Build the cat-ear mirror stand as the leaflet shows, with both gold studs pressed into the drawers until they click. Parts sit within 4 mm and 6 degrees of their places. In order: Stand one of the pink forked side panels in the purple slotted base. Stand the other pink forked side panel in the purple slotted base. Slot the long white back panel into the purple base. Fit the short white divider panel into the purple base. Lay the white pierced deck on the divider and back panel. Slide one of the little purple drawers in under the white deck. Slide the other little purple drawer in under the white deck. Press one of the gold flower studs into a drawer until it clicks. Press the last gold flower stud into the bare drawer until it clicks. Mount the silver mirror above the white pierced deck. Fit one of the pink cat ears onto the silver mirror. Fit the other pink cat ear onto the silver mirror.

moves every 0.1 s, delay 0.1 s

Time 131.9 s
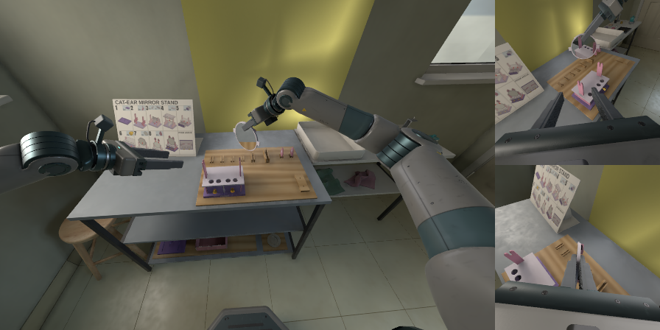C542 R494592409444570544562500579007e600567336 L439593358551559563578499437070e338562265 E497542

R451483457500459500500
R455487451500459500500
R464494443500462501500
R475501439500467501500
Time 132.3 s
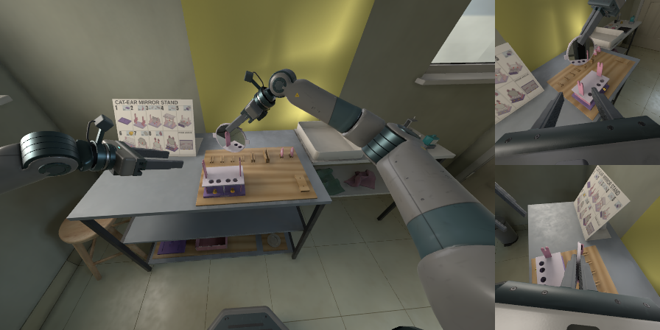C542 R479588396431571515522500597007e591567340 L439593358551559563578499437070e338562265 E497542

R487509445500475501500
R495513456500484501500
R499514471500491500500
R501513484
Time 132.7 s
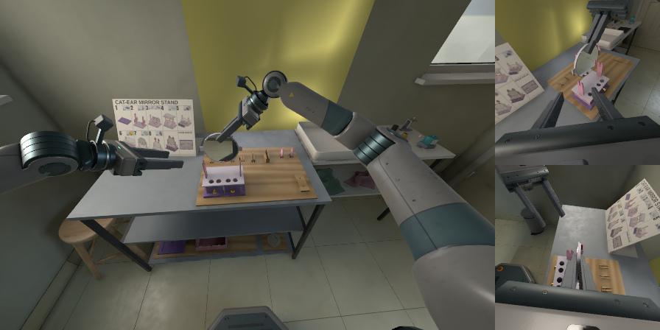C542 R474590380429570497496500600007e591571339 L440593358551559563578499437070e338562265 E497542

R501508492
hold
hold
hold
